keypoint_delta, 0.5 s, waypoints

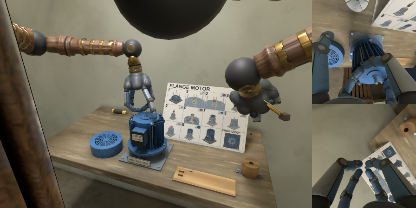R 358 281 628, 53 57 62, -84 27 47, 19, tips 0 -19 179, 19 0 178, 0 19 178, -20 0 178. L -75 378 806, 11 98 -18, 84 1 54, 4, tips 0 9 162, 116 0 177, 0 -14 161, -116 0 177. Base. Camera 569, -1 39 92, 100 2 0

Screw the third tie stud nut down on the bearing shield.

R500500500504499498496501502t500500500i500500500m500500500r500500500 L501500500495499498503499503t497480482i500500500m507532465r500500500 B500500500
